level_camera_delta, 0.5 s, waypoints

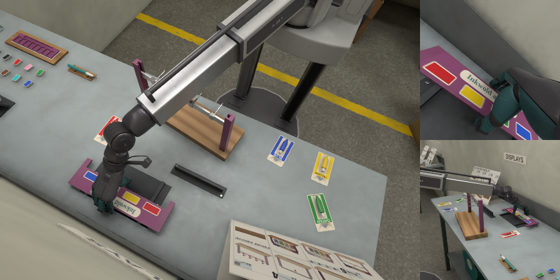R -250 796 198, -1 100 -3, -43 -3 -90, 80, tips 15 0 122, 21 95 121, 4 95 123, -13 96 120, -28 95 101. Base. Camera 820, 4 89 46, 100 -5 0

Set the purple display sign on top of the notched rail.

R500500500500500500497t499503500i501501500m500497500r500499500l500503499 B500500500
